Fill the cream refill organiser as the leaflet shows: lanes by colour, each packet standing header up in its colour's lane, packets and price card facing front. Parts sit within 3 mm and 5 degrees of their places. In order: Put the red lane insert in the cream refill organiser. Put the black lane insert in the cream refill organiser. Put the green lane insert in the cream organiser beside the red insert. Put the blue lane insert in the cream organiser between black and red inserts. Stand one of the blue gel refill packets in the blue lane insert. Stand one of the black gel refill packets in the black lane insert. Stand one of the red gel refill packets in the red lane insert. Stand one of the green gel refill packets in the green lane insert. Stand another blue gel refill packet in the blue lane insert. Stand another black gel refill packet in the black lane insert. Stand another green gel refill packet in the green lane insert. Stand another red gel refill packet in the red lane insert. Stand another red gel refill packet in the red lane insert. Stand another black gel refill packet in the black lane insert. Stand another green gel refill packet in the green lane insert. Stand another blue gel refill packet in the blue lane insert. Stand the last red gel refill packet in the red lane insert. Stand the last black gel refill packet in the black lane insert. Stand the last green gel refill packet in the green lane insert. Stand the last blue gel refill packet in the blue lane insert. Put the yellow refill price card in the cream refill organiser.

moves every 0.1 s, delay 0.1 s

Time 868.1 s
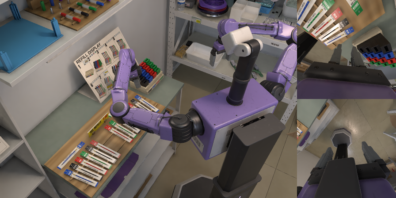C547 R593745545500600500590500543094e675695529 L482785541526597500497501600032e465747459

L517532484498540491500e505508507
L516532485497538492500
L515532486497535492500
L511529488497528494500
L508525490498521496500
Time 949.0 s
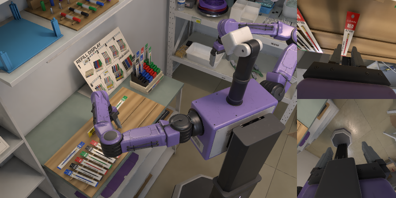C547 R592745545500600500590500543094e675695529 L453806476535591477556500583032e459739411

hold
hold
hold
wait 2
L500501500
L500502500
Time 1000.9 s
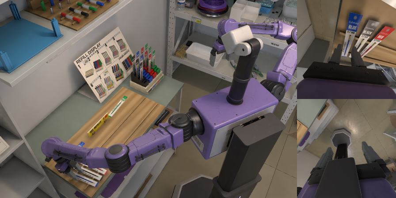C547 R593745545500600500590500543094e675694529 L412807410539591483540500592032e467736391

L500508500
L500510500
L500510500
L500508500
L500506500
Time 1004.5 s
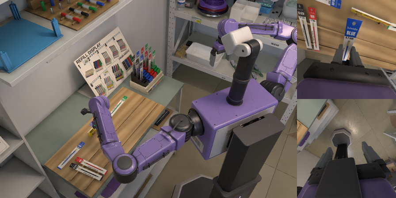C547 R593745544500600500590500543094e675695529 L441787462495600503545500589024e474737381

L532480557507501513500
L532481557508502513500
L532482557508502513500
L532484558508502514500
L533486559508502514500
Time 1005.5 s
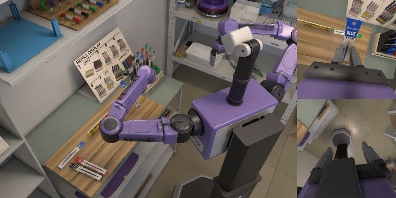C547 R593745545500600500590500543094e675695529 L471773516454585527550500587024e457735425

L534490559508502514500
L534490559508502514500
L534490559508502514500
L534489559509502514500
L532489558509503514500
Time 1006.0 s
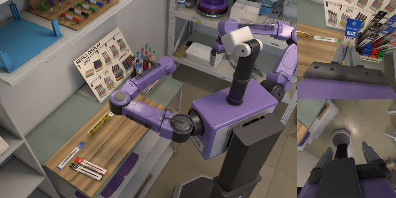C547 R593745545500600500590500543094e675695529 L487768544437568538552500586024e464730458

L529491557508503513500e537497550
L518494552507502513500e533504540
L505498547507502512500e527508530
L490502538506502510500
L481505529504502507500
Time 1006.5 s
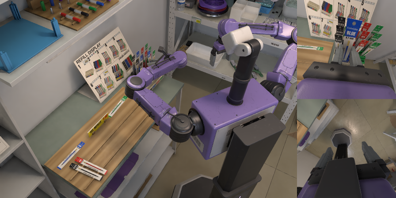C547 R593745545500600500590500543094e675695529 L497765569427549547554500584024e480728480

L480506518502501505500
L483504510
L489503505501500502500
hold
hold
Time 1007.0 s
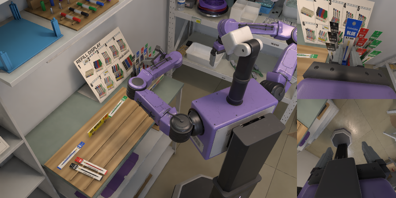C547 R593745545500600500590500543094e675695529 L491767576424542550555501583024e482732483

hold
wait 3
L500501500
hold
L500504500
L500505499
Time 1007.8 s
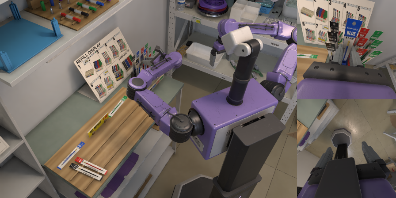C547 R593745545500600500590500543094e675695529 L490767576424542550555501583024e482733482

L500507499
L500507499
L500507500
L500505500
L500503500
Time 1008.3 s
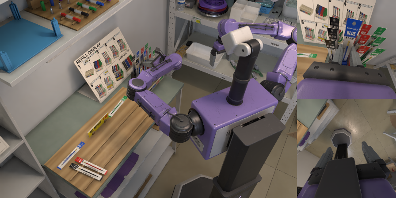C547 R593745545500600500590500543094e675695529 L490770576424542550555501583024e482734483

hold
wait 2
L500502500
L500505500
L500510500
L499515500
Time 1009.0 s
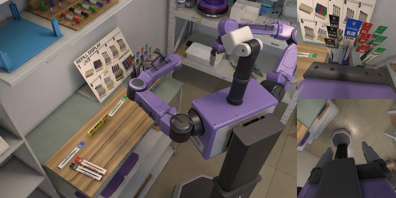C547 R593745545500600500590500543094e675695529 L490772576424542550555501583024e482735483

L499520500
L499523500
L500522500
L500518500
L501512499
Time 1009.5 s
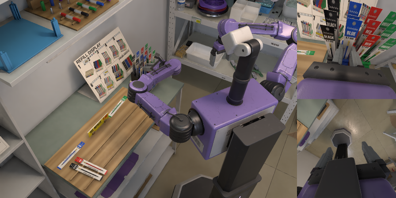C547 R593745545500600500590500543094e675695529 L490781576424542550555501583024e483739483

L501506500500500500510
L501503500500500500508
L500501500
hold
hold
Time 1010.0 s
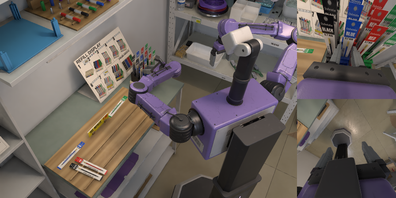C547 R593745545500600500590500543094e675695529 L490784576424542549555501584032e483741484

hold
L503499498
L506499495
L510498489499500499500
L511498482498500498500
L505499471497500495500
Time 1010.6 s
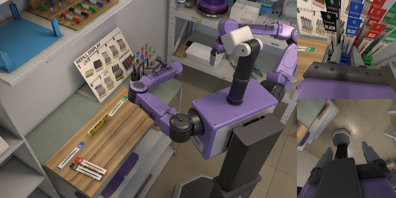C547 R593745545500600500590500543094e675695529 L493784574424543549555501583032e483740483

L496501461495499491500
L483504450492498487500e465499462
L473505443491498485500
L467507438490498483500
L465507436489498482500
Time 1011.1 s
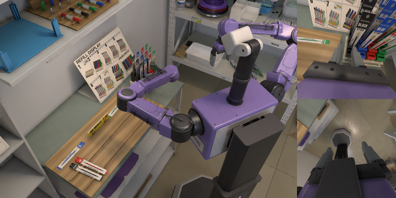C547 R593745545500600500590500543094e675695529 L487785553433560543554500584032e471738470

L465506436488497482500
L466506436488497482500
L466506436489498482500
L466506435489498482500
L466506435489498482500
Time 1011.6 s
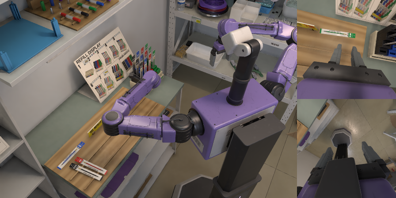C547 R593745545500600500590500543094e675695529 L471788523453583529552500585032e458739437

L467506435489497482500
L467507436489498482500
L467508436489498482500
L467510437490498482500
L467511436490498482500
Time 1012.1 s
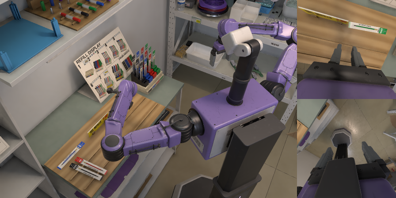C547 R593745545500600500590500543094e675695529 L456791493478597513550500587032e461737405

L467512436491498483500
Re500500500 L467512436491498483500e517495471
L468512437491498483500
L468511437490498483500
L468511438490498484500
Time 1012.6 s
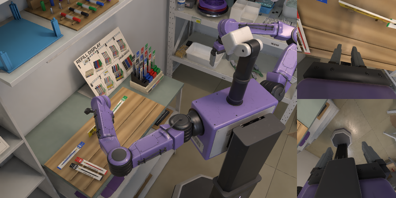C547 R593745544500600500590500543094e675695529 L441797463506600498547499588032e469736388

L468511438491499484500
L468511439491499484500
L471512442491499485500
L476514452492499488500
L482515464494499491500
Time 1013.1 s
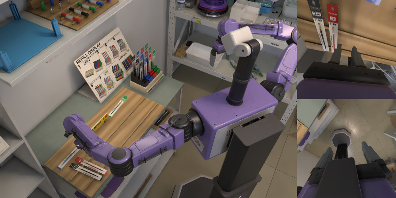C547 R593745544500600500590500543094e675695529 L426802435532594485545499589032e470735387

L489513479496499495500
L494510490
L498506497499500500500
hold
hold
